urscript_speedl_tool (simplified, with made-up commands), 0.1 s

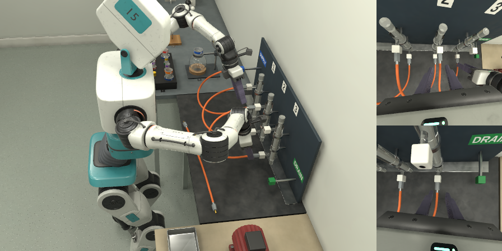R 295 1187 1159, 30 94 17, 4 17 -99, 40. L 258 1030 1331, 34 93 -14, 24 -23 -94, 40. Base. Camera 1300, 2 67 74, 100 -3 0

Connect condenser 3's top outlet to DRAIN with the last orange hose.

right: speedl(in_tool([-0.099, 0.072, -0.070, -0.15, 0.05, 0.53]), a=5)
right: rq_move(176)
left: speedl(in_tool([-0.168, -0.052, -0.099, 0.25, 0.09, -0.65]), a=5)
left: rq_move(176)
set_base([0.000, 0.000, 0.00])
